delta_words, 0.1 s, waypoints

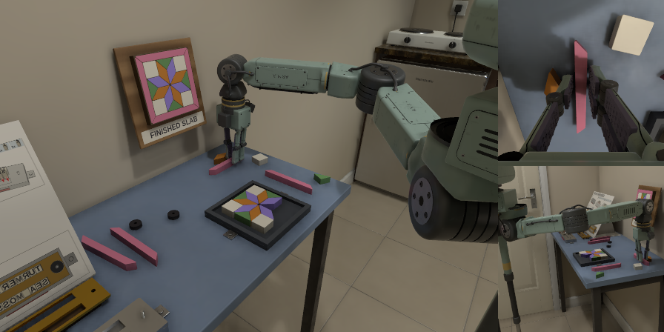R -37 455 898, 0 100 0, 78 0 -62, 21. Base. Camera 486, 1 48 88, 100 -2 0

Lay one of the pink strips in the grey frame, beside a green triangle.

R up 1 close 13 B500500500
